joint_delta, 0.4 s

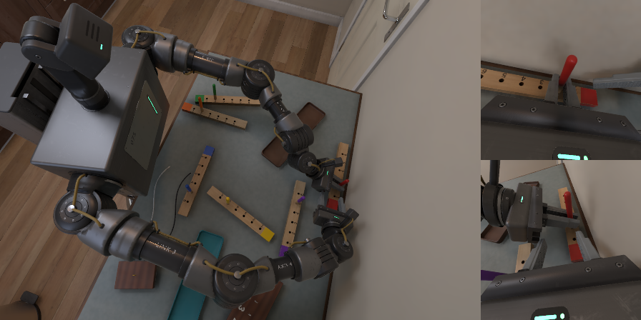R joints 89 22 -111 49 -15 47 -105, 748 -104 65, 19 84 -52, 98 -22 0, 58. L joints 83 -1 -96 58 -30 -40 -65, 793 -49 44, 84 -19 -51, -22 -97 0, 11. Torso joints 600. Base. Camera 421 -305 869, 0 36 -93, 99 10 4

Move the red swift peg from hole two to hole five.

R500500500501500503500501 L499514505540486470516489 B500500500
